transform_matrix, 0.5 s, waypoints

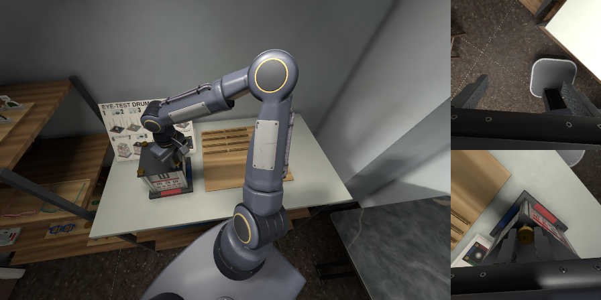R 421 -154 1066, 1 0 -100, -23 97 -1, 23. L 423 331 1174, 0 0 -100, 0 -100 0, 110. Base. Head -42 52. Camera 28 -50 1601, 46 -41 -79, -67 -74 0
right matrix: -0.973 -0.231 0.005 0.421 -0.231 0.973 -0.004 -0.154 -0.004 -0.005 -1.000 1.066; gripper: 0.023
left matrix: 1.000 0.000 -0.002 0.423 0.000 -1.000 -0.001 0.331 -0.002 0.001 -1.000 1.174; gripper: 0.110
base: 0.000 0.000 0.000
head: -0.737 0.907

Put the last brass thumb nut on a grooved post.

right matrix: -0.973 -0.229 0.005 0.421 -0.229 0.973 -0.004 -0.156 -0.004 -0.005 -1.000 1.062; gripper: 0.014
left matrix: 1.000 0.000 -0.001 0.423 0.000 -1.000 -0.001 0.331 -0.001 0.001 -1.000 1.174
